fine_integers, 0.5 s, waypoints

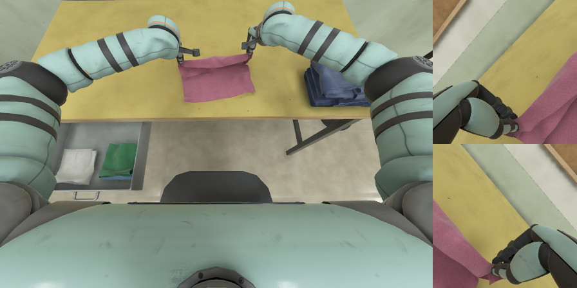R 655 -130 902, 13 2 -99, 98 14 13, 0, tips 13 32 105, 18 41 105, 4 38 105. L 612 135 901, 13 2 -99, -98 -14 -13, 0, tips 13 -31 105, 18 -41 105, 3 -38 105. Base. Head 0 63. Camera 128 0 1323, 32 0 -95, 0 -100 0
65457,-13009,90215,20070,23025,1560,0,1281,3193,10468,1834,4080,10509,360,3831,10519,61199,13547,90120,-22934,19937,-1378,0,1263,-3133,10527,1835,-4087,10513,297,-3837,10505,0,0,0,-10,11004

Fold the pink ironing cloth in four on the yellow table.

61447,-13664,87658,19588,22450,2628,0,1747,6651,8514,1405,1761,9099,461,2711,9824,57250,12868,87516,-22292,19398,-2274,43,1772,-6865,8394,1420,-1690,9131,511,-2702,9797,-21,11,-1,-18,10986
